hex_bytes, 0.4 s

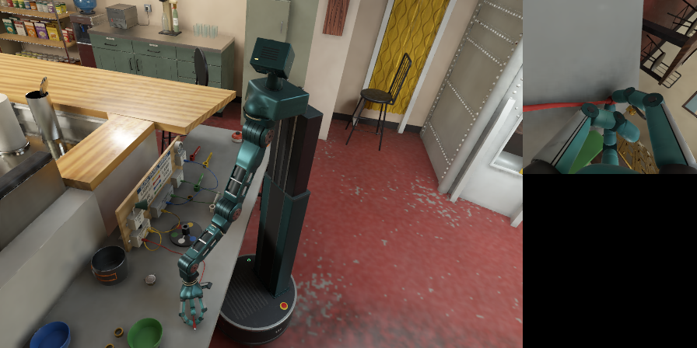R -164 1258 644, 20 66 -73, 18 -75 -63, 20, tips 0 29 103, 11 7 148, -12 7 147. Base. Camera 1269, 5 61 79, 100 -8 0

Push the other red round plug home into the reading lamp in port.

80097B5B07B476B8CBF5D800800800800800800800800800800800800
